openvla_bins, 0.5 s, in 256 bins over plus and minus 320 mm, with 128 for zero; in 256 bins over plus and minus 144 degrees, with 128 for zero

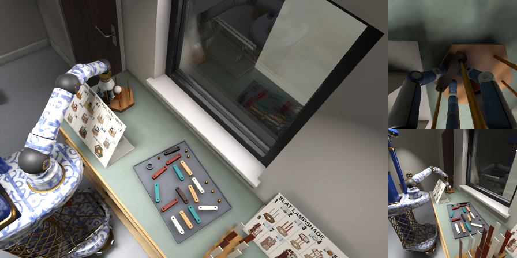R -517 -201 1682, -15 53 84, 95 -16 27, 23, tips 0 -22 147, 16 10 146, -15 10 146. Base. Camera 1423, 15 -53 -83

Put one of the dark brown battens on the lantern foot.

128 128 128 128 128 128 72 128 123 129 132 131 128 124 131 128 128 128 128
